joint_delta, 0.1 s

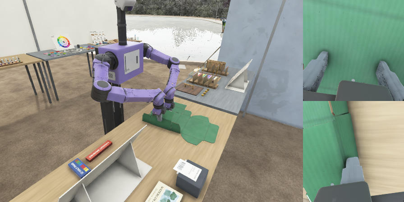R joints 73 54 85 109 -77 -76 76, 449 -152 857, 0 25 -97, 1 -97 -25, 0. L joints 73 18 77 90 -83 -85 101, 441 10 795, 0 0 -100, 1 -100 0, 89. Torso joints 792. Base. Camera 833 -1008 1514, -41 77 -48, 88 48 3

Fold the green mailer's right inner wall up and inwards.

R528556484506520451475500 L499501499498499503495501 B500500500
